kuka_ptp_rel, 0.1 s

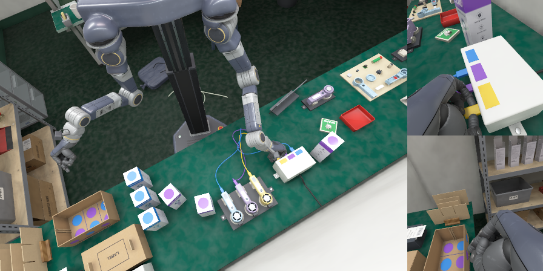R joints 89 13 -49 114 -2 -68 73, 414 -527 307, 71 -3 -70, -6 -100 -1, 0, tips 21 44 80, 17 46 124, 7 44 74, -10 40 66, -22 39 60. L joints 61 23 -74 67 -14 -75 136, 463 398 34, 40 4 -91, 36 -92 12, 3, tips 13 -35 105, 18 -60 110, 6 -45 62, -10 -43 56, -22 -42 50. Torso joints 745. Base. Camera 776 94 1111, -44 -4 -90, 16 98 -12

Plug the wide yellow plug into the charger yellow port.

L: PTP_REL {A1 -0.12, A2 0.09, A3 0.06, A4 -0.08, A5 0.08, A6 0.00, A7 0.02}
L: GRIP(0.0)
